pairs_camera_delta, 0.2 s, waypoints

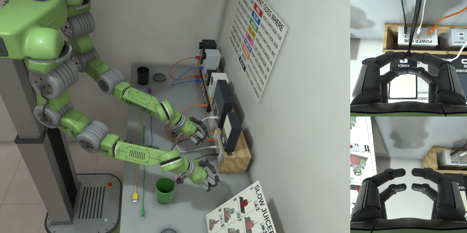R 156 249 1102, 69 38 62, -25 -67 69, 10, tips 18 -13 131, 18 14 130, -18 13 130, -18 -13 131. L 138 91 1259, 72 45 53, -10 -69 72, 6, tips 18 10 130, 18 -12 131, -18 -5 131, -18 5 131. Base. Camera 1070, 9 -73 -68

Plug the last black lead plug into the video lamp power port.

R: position x=+0 y=+1 z=-2 rotation rx=-0.2 ry=+0.0 rz=+0.1 grip=+1 thumb thumb_x=+0 thumb_y=+0 thumb_z=+0 index index_x=+0 index_y=+0 index_z=+0 middle middle_x=+0 middle_y=+0 middle_z=+0 ring ring_x=+0 ring_y=+0 ring_z=+0 | L: position x=+28 y=+16 z=-3 rotation rx=-0.5 ry=+1.4 rz=+0.1 grip=-6 thumb thumb_x=+0 thumb_y=-12 thumb_z=-8 index index_x=+3 index_y=+19 index_z=-13 middle middle_x=+0 middle_y=+21 middle_z=-14 ring ring_x=+0 ring_y=-21 ring_z=-15 | base forward=+0 left=+0 turn_left=+0.0
